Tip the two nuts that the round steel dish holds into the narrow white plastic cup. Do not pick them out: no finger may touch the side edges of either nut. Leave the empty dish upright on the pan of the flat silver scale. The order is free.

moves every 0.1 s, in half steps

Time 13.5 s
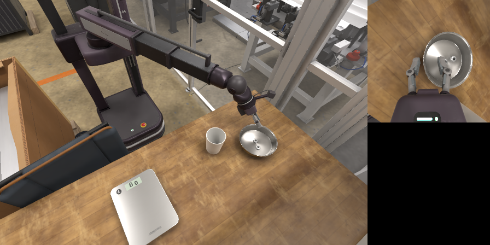C554 R579660365556576467487469406036e532621397

R500554500e504544497
R500548500e500544500
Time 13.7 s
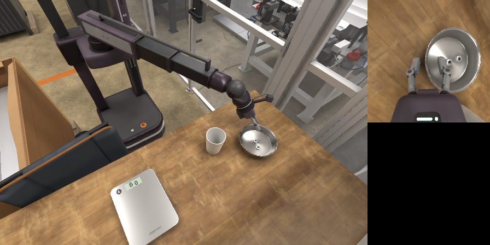C554 R579665365556576467487469406036e532626396

R500536500e496540503
hold
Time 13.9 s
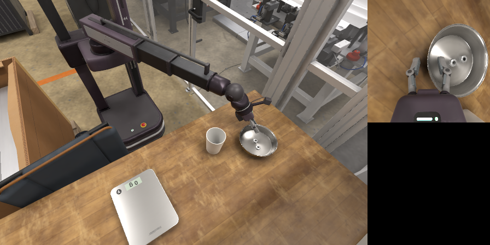C554 R579669365557575467486469406036e532631397

hold
hold
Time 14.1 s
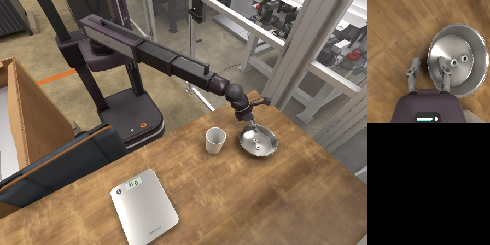C554 R579668365557575467486469406036e532632397

hold
R500500500500500500464
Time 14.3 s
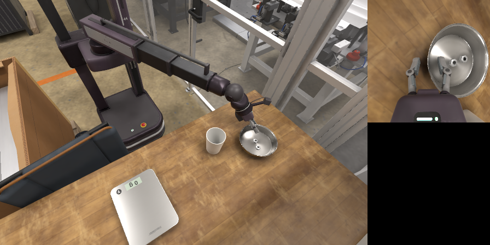C554 R579668365557575467486469406036e532632397

hold
hold
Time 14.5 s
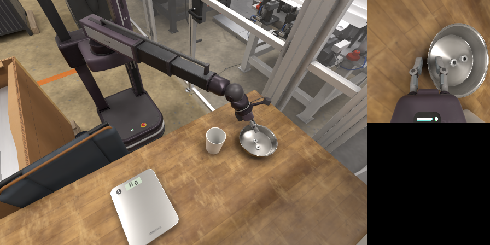C554 R579668365557575467486469406020e532632397

hold
hold
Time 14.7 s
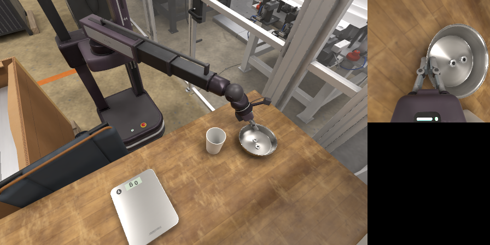C554 R579668365557575467486469406003e532632397

R500500500
hold
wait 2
